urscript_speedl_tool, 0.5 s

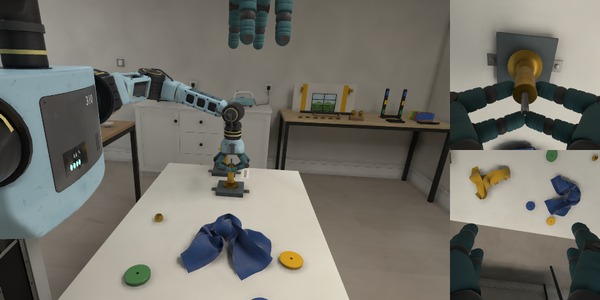R 36 -27 366, 0 100 0, -8 0 100, 112, tips 19 -66 131, 19 66 131, -19 66 131, -19 -66 131. L 34 395 905, 0 100 0, 100 0 -1, 17, tips 19 16 109, 19 -17 109, -19 -7 104, -19 7 104. Base. Camera 475, 1 32 95, 100 -3 0

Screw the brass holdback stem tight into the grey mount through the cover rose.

speedl(in_tool([0.000, 0.000, 0.000, 0.00, 0.00, 0.00]), a=5) # right
rq_move(0) # right
set_thumb([0.000, 0.000, 0.000]) # right
set_index([0.000, 0.000, 0.000]) # right
set_middle([0.000, 0.000, 0.000]) # right
set_ring([0.000, 0.000, 0.000]) # right
speedl(in_tool([0.020, -0.034, 0.001, -0.01, -0.01, 2.24]), a=5) # left
rq_move(252) # left
set_thumb([0.000, 0.000, 0.000]) # left
set_index([0.000, 0.002, -0.002]) # left
set_middle([0.000, 0.000, 0.000]) # left
set_ring([0.000, -0.002, 0.001]) # left
set_base([0.000, 0.000, 0.000])
